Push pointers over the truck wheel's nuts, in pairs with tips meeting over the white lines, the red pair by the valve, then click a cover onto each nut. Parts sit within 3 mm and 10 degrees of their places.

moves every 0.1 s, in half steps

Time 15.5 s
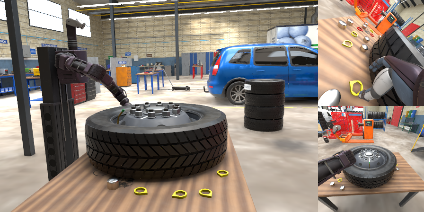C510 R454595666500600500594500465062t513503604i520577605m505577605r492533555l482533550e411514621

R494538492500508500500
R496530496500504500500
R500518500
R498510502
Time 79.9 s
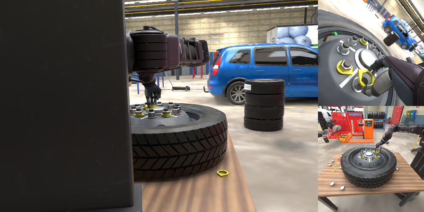C510 R490550543500600499532501595038t512513605i520564605m506563605r491535548l482534544e532495476

hold
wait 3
R498498496
hold
R498498496t502510499r500501500
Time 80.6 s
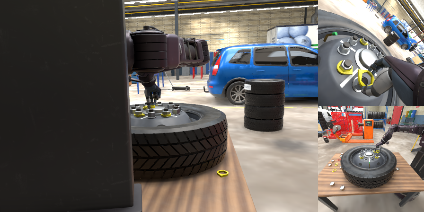C510 R489550543500600499532501595038t512513605i520564605m506563605r491535548l482534544e532495476

hold
hold
hold
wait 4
R504506496500500506500e510496496
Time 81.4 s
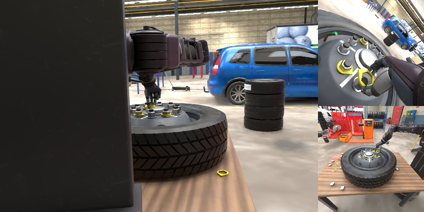C510 R489550543500600499532501595038t513514605i520565605m506563605r491536548l482534544e532495476

R508512494498500510500t501513498i499492499m500495500r500500499l500501500
R508516494498500508500t501514498l500501499
R502516496m500495499
R496518498500500502500r500501499
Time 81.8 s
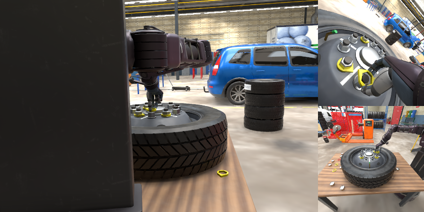C510 R491553542495600498532503595037t513514605i520564606m506563606r491536548l482535543e534495475

R496518498t502514497
R498520498
R500520498
R498522498
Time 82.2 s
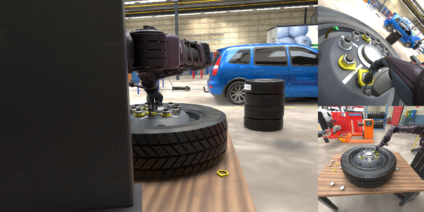C510 R491558542494600498532503595037t513514604i520565606m506563605r491536547l482535543e534498475

R498520498
R498516498
R498512498
hold
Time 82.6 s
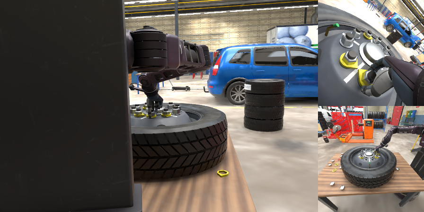C510 R490561542495600499532503595037t513514604i520564606m506562605r491536547l482535543e533500475

R500504498
hold
Rt500514498
hold
R498502498t500507499i500496499m500498499
R498500498t501500500i500500501m500499500
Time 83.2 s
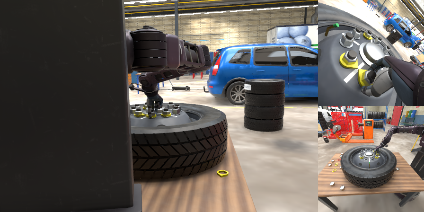C510 R491561542494600499532503595038t513513604i520564605m506563605r491536547l482535543e533500475

R498498498t501498500i500502500m500502500
Rt500496500i500504500m500504500
Rt500495500i500506499m500508500r500500501l500500501
Rr500498505l500500503
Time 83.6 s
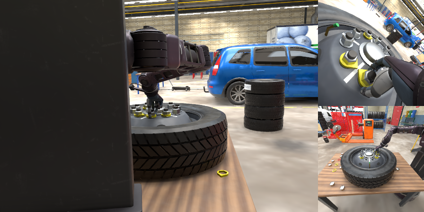C510 R491561542495600498532503595046t513510604i520569605m506567605r491536547l482535543e533500475

Rt500498500i500502500r500499503l500499503
Rr500498505l501498505
Rr500499504l501498503
R498496498r500499504
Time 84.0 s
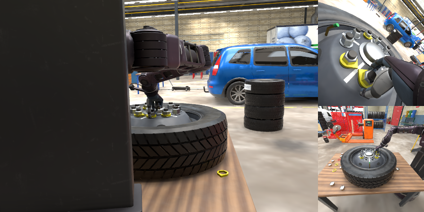C510 R490561542495600498532503595051t513507604i520571605m506571605r492534553l482533548e533500475

R498484498l500500501
R502468496l500500502
R514452488500494500500
R526446478500488500500e540468476
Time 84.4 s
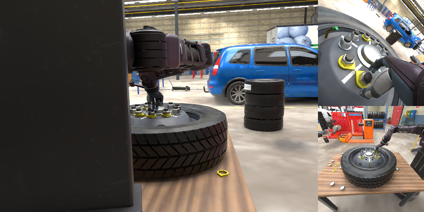C510 R491555542495600498531503595051t513507604i520571605m506571605r492534555l482533550e536497474

R542460470500482498500e554476461
R548478466500478498500
R540490470500482500500
R526494478500488500500
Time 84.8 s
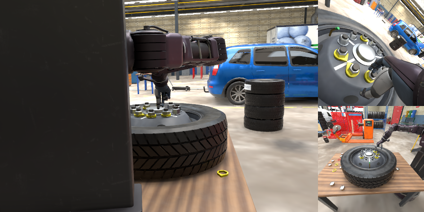C510 R500550536495600498518503598051t513507604i520571605m506571605r492534555l482533550e546494466

R512498488500494500500
hold
hold
hold
hold
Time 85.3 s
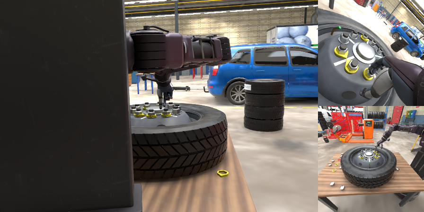C510 R502550534495600498515503599051t513507604i520571605m506571605r492534555l482533550e548494464

Ri500501500m499499500
Rt499496501i498505501m499491498
Rt500490500i496512500m499473483
Rt500485499i495515498m500468467
Rt500486498i495512497m500478463
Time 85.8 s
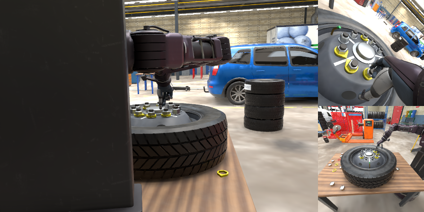C510 R502550534495600498516503599053t513498605i516582606m504545588r492534555l482533550e548494464

Ri498507498m500492476
Ri498503499m501499491
Ri499501500m500500496
hold
hold
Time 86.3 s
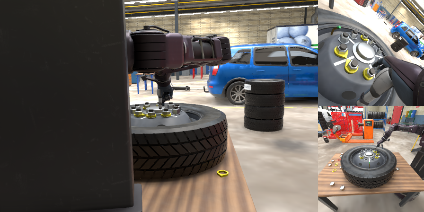C510 R502550534495600498516503599062t512489603i513589603m505537563r492534555l482533550e548494464

R510498490500494500500t500504501i499496501
R524498480500488500500t500515502i499485502
R542498468500482500500t500509502i500490502l500500499
R554498459500476500500t500505500l501500500
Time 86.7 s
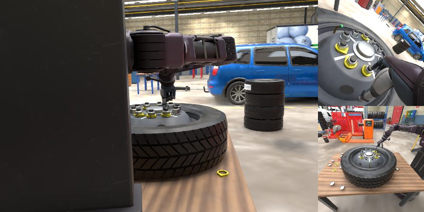C510 R507550531496600497508503600046t513500605i512578606m505537562r492534555l482533550e552494459

R564498453500472500500t500502500i500496500
R571498449500470498500i500497500
R575500445500470498500t500504500i500497500
R577502445500470496500i500498500
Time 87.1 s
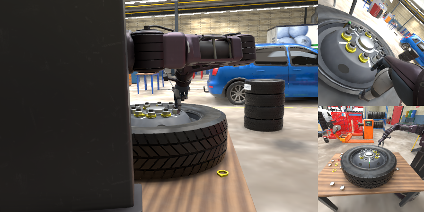C510 R521550522497600497488503599042t513502605i512575606m505537562r492534555l483533550e562494444

R581504443500470494500
R583504443500470492500t500498500i500501500
R587506441500470492500t500503500i500496500l500500499
R587508441502472490500t500502500i500499500l499500500
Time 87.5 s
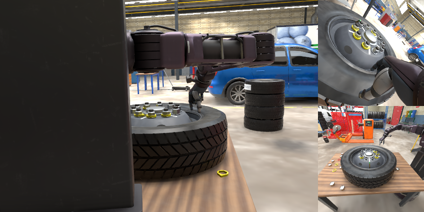C510 R539551510502600497468503595040t513503605i512574606m505537562r492534555l483533550e569495428

R585512443502472490500i500498500
R579516447504472488500i500501500
R568522455504470488500t500502500i500497500l501500500e504506454
R556528463506470490500t500507500i500492500m500500498r500500498l501500498e502508466
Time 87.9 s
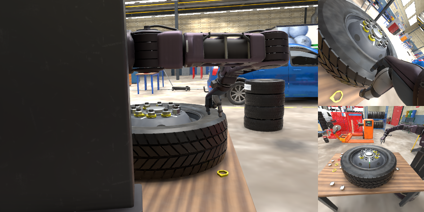C510 R555554500510600502450504587036t513506605i513572606m505537562r492534555l482533550e571496415

R544536472506472490500t500498500i500502500m501500500r500500501l501500500e500508478
R534542476506472490500t500498500i500504500m500500501r500500501e498504488
R522548482506470492500r500500501l500500501e498506502
R512552488508470494500
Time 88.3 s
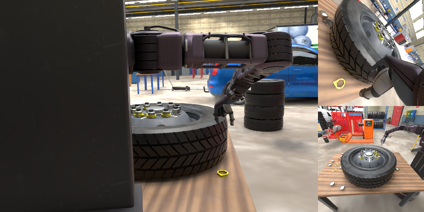C510 R563561495514599507436503577036t513506605i512572606m505537562r492534556l482533550e571497413

R504558496508470494500
R498562498510470494500
R492566502510470494500
R492572502510470494500
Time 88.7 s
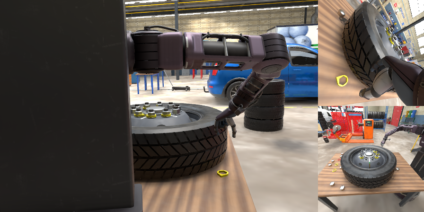C510 R564573494515597517421502562037t513506605i512573606m505537563r492534556l482533550e570498418

R492582504510470496500
R492590504510472496500e483530564
R492580502508478498500e482546542
R492562500504486498500e488554520
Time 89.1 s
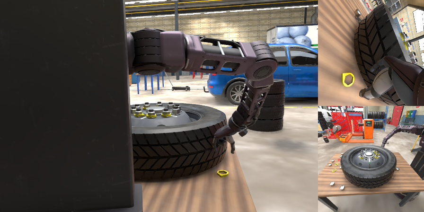C510 R562592496513596526410500544037t513506605i512573606m505537563r492534556l482533550e568504429

R494552498504492500500e488550510
R496546496e490546508
R498532498
R498520498
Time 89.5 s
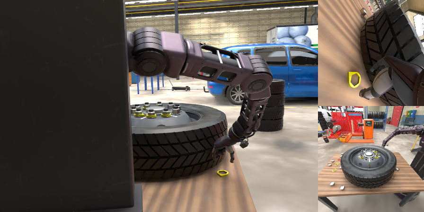C510 R562601496512595528409500541037t513506605i512573606m505537563r492534556l482533550e566512431

R498510500
R498504500500498498500
hold
hold
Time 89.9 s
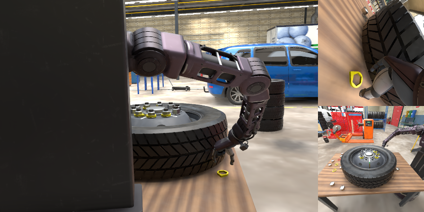C510 R562602496512595528408500540037t513506605i512573606m505537563r492534556l482533550e565513432

hold
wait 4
R498510502500502500500e496522500
R498524504e490532502
R498536502e484540506
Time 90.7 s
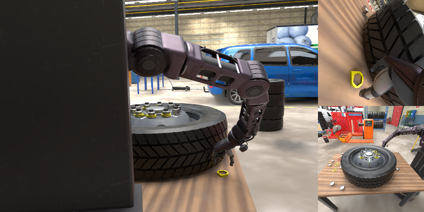C510 R562605496512595528409500541037t513506605i512573606m505537563r492534556l482533550e564516432

R498538502e482542508
R498536500
R498528498t500503500i500497500
R498518498
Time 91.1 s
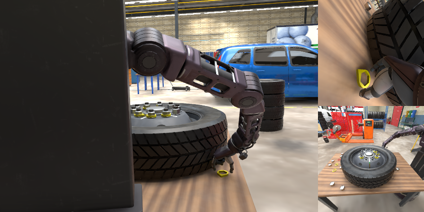C510 R562612496512595528409500541036t513506605i513572606m505537563r492534556l482533550e561523433

R498512498
Rt500503500i500497500e496514498
hold
R500502500i500497500
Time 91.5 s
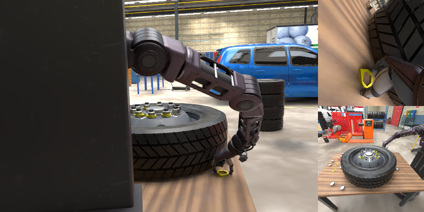C510 R562613496513595528409500541033t512508605i512570606m505537563r492534556l482533550e560525433

Rt500503500i500496500
Rt500504500
hold
Ri501495500
Rt501504500
hold
Rt501504500i501494500
Rt500505500
Ri500494500
Rt500505500i500494500
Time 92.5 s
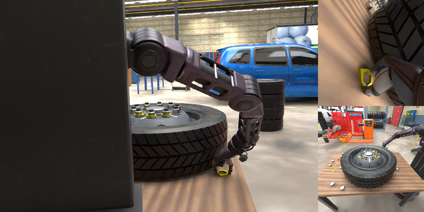C510 R562613496512595529409500541025t512514605i512565606m505537562r492534556l482533550e560525433

R498498500t501504499i501494499m500500499
R498486500t502508498i502490498m500500497r500500498l500500498
R500470500t501506499i501492499
R500450498t500505499i500496499m500500497r500500497e520470476
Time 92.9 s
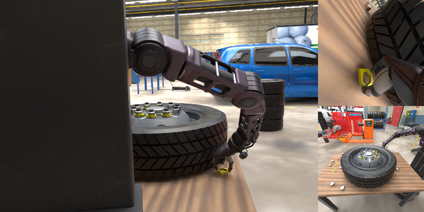C510 R562609496513595528409500541024t512514604i513564606m505537560r492534554l482533548e562523432

R498434498m500500497l501500498e524462470
R498418498r500500498e526450470
R500408500r500501498
R500406500
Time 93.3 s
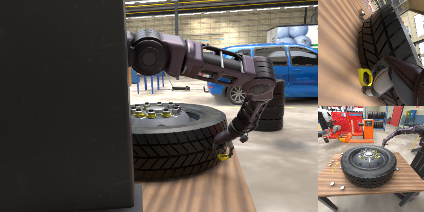C510 R562593496513595528409500541024t512514604i513564605m505537557r492534551l483533547e567513426

R500406500
R500406500t501506500i501494500l500501499
R500406500i501493499m500500499r500501499
R500406500t501507499i501492499r500501498
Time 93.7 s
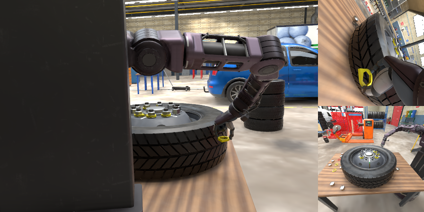C510 R563574496513595528409500541024t513514605i513564605m505537557r492535550l482534546e570499421

R496406506500502500500i500493499l500501499
R490408516t500506499i500495499l500500499
R480416530500504502500
R470428542498506502500t500505500r500500501
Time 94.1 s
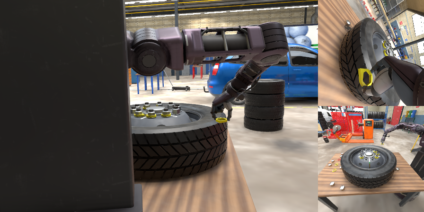C510 R561558499513595528409500542024t513514604i512564605m505537556r492535549l482534545e570491419

R461442556498508500500i501495500l500500501
R455458566500510500500m500500501
R449470575500512502500
R445480577500512502500
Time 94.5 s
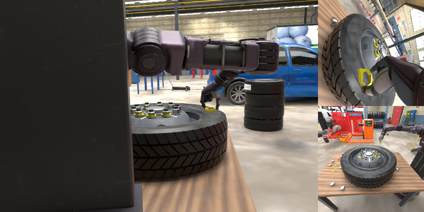C510 R551548513514596526413500549024t512514605i513564605m505537557r492535550l482534546e569500426

R445486579500512500500
R443490577502514500500
R443492575502514500500e465532572
R443494575502514498500
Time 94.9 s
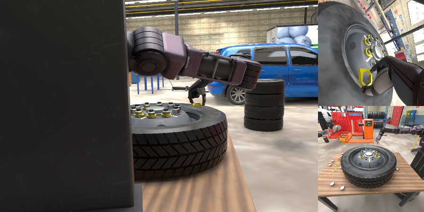C510 R540546529516596524418500557024t512514605i513564606m505537557r492535550l482534546e562511440

R443494575502514498500t500507499i500494499
R443496573502514498500t500508499i500492499m500500499r500500499l500500499
R443498575502514500500t500509499i500491499m500500498
R443500573502514500500
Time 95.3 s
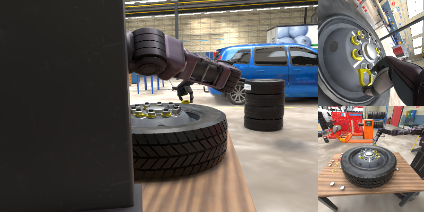C510 R529545545519596523424499565024t512514605i512564605m505537556r492535550l482534545e552515455

R445504569502514498500r500500499l500500499
R453508558502514498500m500500499
R464512544502510498500
R476514526502506498500
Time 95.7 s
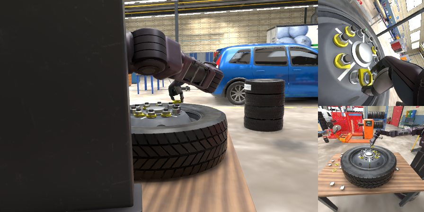C510 R521547556521595521429500571023t512514605i512564606m505537555r492535549l482534544e541515466

R486514514t500507499i501493499
R494512504500502500500t500505499i501495499
Rm500500501r500500501l501500501
R498502498m500500502
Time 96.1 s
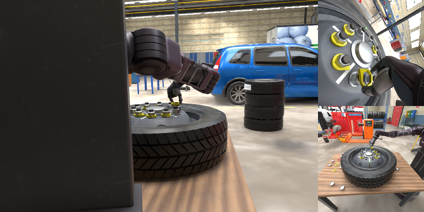C510 R520549557522595521430500572024t512514604i512564605m505537555r492535549l482534545e538516468

R498500498
hold
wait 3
R498498496
hold
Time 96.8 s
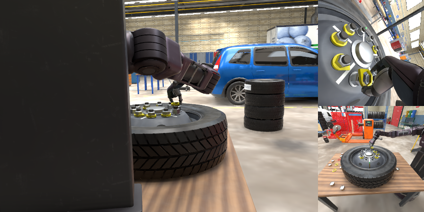C510 R520550557522595521430500572024t512514604i512564605m505537556r492535550l482534545e538516468

hold
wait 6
R498506500
R498514502t501507499i501494499r500500501l500500501
R496518502
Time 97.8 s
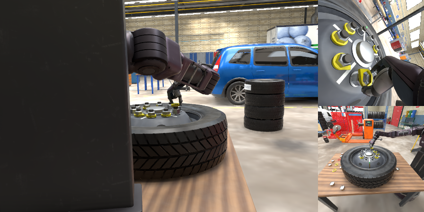C510 R520552558522595521430500572024t512514604i513564605m505537556r492535550l482534546e538517468

R496518500
R498518498
R500518498
R498518498
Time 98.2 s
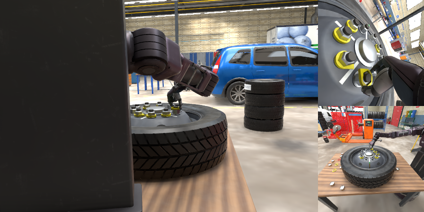C510 R520556558522595521430500572024t512514604i513564605m505537556r492535551l482534546e537519468

R498520498
R498522496
R498520496
R498514498
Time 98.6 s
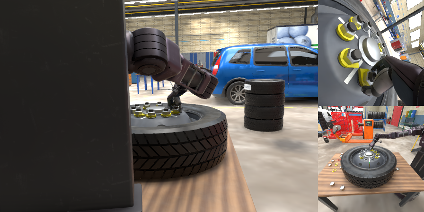C510 R520560558522595521430500572024t512515604i513564605m505537556r492535551l482534546e536521468

R498506498
R498502498i500493499r500500499l500500499
Rt500508499i500491499m500500499
Rt500509499i501490499r499500498l500500498
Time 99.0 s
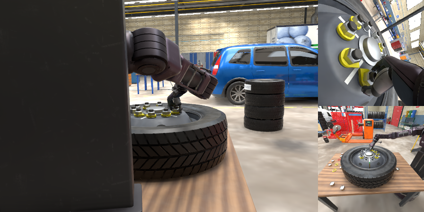C510 R520560558522595521430500572024t512515604i512564605m505537556r492535550l482534545e536521468

Rt501511499i502489499m500500498l500501498
Rt501512498i502488498r500501498
R498498496t500506499i500494499r500500499
R498490496t500500499i499500500m500500501r500500501l500499501
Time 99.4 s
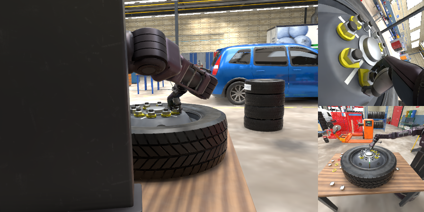C510 R519560558522595521430500572024t512514604i512564605m505537554r492535548l482535543e536521468

R498488498t500498500i499503500
Rt500496500i500504500r500500501
R498494498t500494501i500506500m500500502r500500502l500500501
Rt501495500m500499504
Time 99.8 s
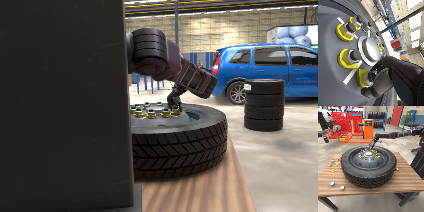C510 R520559558522595521430500572032t512509605i512569605m505537556r491535550l481534545e536520468

Rt501498500m500500505l500500501
Ri501501500m500500505r500500502l501498503
hold
R498496498
